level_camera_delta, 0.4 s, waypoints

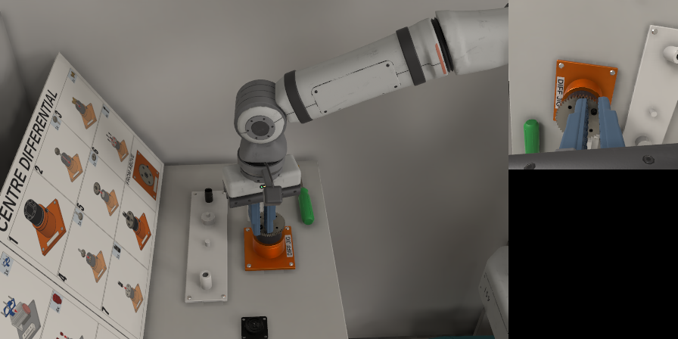R 0 715 690, 0 100 0, -97 0 -26, 10. Base. Camera 794, -1 65 76, 100 2 0

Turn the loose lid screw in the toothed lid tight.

R500500500500507500490 B500500500
